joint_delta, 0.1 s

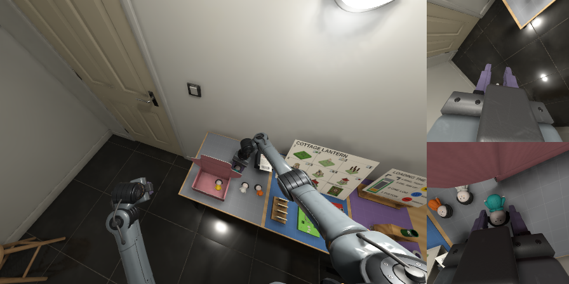R joints 35 18 -10 36 -79 -56 -58, 484 -286 78, -18 22 -96, 79 61 -1, 49. L joints 2 -5 4 110 -26 -95 -71, 490 210 247, 31 -3 -95, -95 2 -31, 30. Torso joints 653. Base. Camera 224 -24 950, 49 -18 -85, -35 -94 0

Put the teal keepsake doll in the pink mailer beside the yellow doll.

R496510518523463494551496 L500501499500500500501500 B500500500
